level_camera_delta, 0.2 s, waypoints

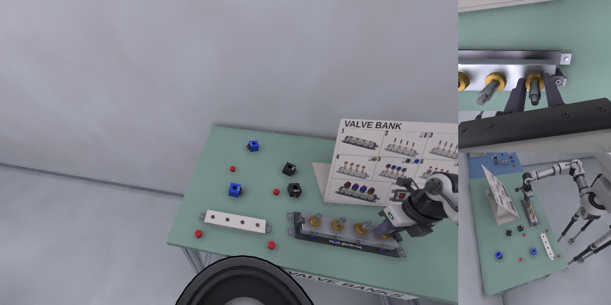R 462 553 210, -1 100 0, 100 1 5, 30. Base. Camera 614, 0 72 69, 100 0 0

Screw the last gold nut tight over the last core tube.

R503500499500501499515
